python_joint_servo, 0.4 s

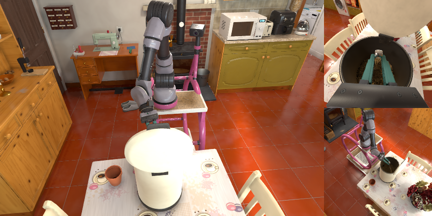R joints 5 13 -21 140 105 50 19, 732 -179 1147, 80 24 -55, 29 -96 0, 19. Camera 1368 -192 1793, -80 5 -59, 8 100 -2
arm.servo_j([0.082, 0.235, -0.369, 2.444, 1.831, 0.874, 0.333])
arm.gripper.move(0.019)

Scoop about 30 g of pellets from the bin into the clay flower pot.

arm.servo_j([0.087, 0.191, -0.370, 2.446, 1.799, 0.864, 0.373])
arm.gripper.move(0.010)
